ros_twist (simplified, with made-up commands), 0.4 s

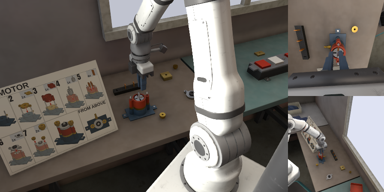R 439 -152 133, 0 0 -100, -92 40 0, 14. Camera -44 389 698, 50 -57 -65, -77 -64 -3

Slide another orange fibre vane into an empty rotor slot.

twist: {linear: {x: 0.147, y: -0.048, z: -0.034}, angular: {x: 0.00, y: 0.01, z: 1.52}}
gripper: {position: 0.014}
